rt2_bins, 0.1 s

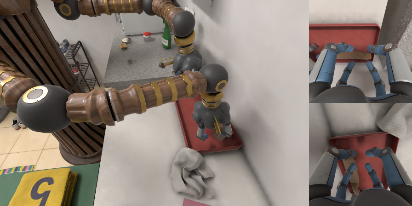R 922 -69 889, 20 9 -98, -88 45 -14, 50, tips 0 -35 179, 34 0 179, 0 34 179, -34 0 179. L 792 122 958, 19 10 -98, -93 35 -15, 64, tips 0 42 179, 42 0 179, 0 -42 179, -42 0 179. Base. Camera 834 -444 1419, -26 62 -74, 94 33 -5

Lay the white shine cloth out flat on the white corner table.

0 127 126 131 129 129 125 190 128 128 128 128 128 128 128 128 128 128 128 128 128 128 128 128 128 128 171 128 128 128 128 128 128 128 128 128 128 128 128 128 128 128
